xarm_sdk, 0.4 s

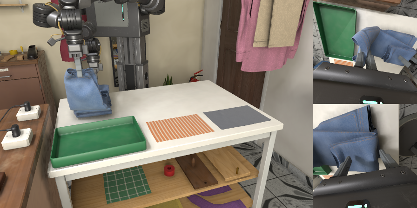R 443 39 909, 21 13 -97, -82 -52 -25, 84. L 680 132 1049, 6 4 -100, -85 -53 -7, 9. Base. Camera 1449 725 1313, -86 -30 -41, -32 95 -2
right.set_servo_cartesian([442.9, 39.5, 909.1, -165.6, -0.3, -57.9])
right.set_gripper_position(645)
left.set_servo_cartesian([680.5, 131.7, 1048.9, -175.7, 0.0, -58.1])
left.set_gripper_position(67)
base.move(0.0, 0.0, 0.0)

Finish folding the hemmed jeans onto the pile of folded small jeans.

right.set_servo_cartesian([441.7, 39.5, 923.3, -166.7, -0.2, -57.9])
right.set_gripper_position(698)
left.set_servo_cartesian([680.3, 131.6, 1049.2, -175.7, 0.0, -58.1])
left.set_gripper_position(39)
